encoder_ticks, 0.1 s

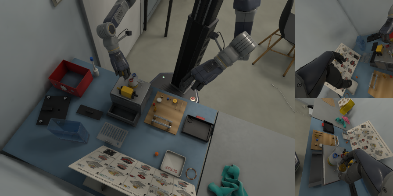R joints 32 38 -61 71 62 -69 -56, 508 -76 223, 0 -1 -100, 27 96 -1, 29, tips 15 25 125, 24 69 126, 7 69 125, -10 40 66, -22 40 59. L joints 74 24 -52 119 47 -83 -21, 457 269 414, 25 -9 -97, -91 33 -26, 64, tips 15 -7 125, 24 -86 126, 7 -86 126, -10 -41 66, -21 -39 59. Torso joints 810. Base. Camera 898 404 1068, -38 -30 -88, -67 74 4
2415,2478,1350,2859,2752,1268,1413,29,15,25,125,24,69,126,7,69,125,-10,40,66,-22,40,59,2890,2317,1461,3406,2577,1099,1815,64,15,-7,125,24,-86,126,7,-86,126,-10,-41,66,-21,-39,59,810,0,0,2048

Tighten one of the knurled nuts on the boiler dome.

2318,2580,1368,2692,2911,1151,1117,29,15,25,125,24,68,126,7,69,125,-10,40,66,-21,39,60,2891,2317,1461,3406,2578,1099,1814,64,15,-7,125,24,-86,126,7,-87,126,-10,-40,65,-21,-39,59,810,0,0,2048
